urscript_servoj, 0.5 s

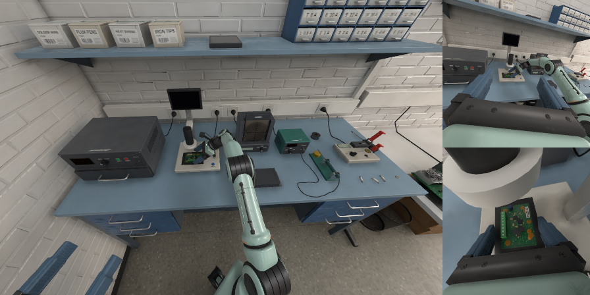R joints 22 41 -24 57 60 72 73, 516 -405 43, 54 55 -64, 71 -70 0, 88. L joints -43 -39 -21 133 55 32 88, 235 68 354, 49 -87 -7, -87 -49 -1, 94. Torso joints 278. Camera 10 -61 703, 47 -53 -70, -75 -66 0
servoj([0.3790, 0.7128, -0.4191, 0.9919, 1.0446, 1.2544, 1.2701]) # right
rq_move(17) # right
servoj([-0.7563, -0.6728, -0.3616, 2.3262, 0.9548, 0.5509, 1.5338]) # left
rq_move(0) # left
set_torso([0.278])

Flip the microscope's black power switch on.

servoj([0.3826, 0.4998, -0.4601, 1.2628, 1.0335, 1.1823, 1.2328]) # right
rq_move(126) # right
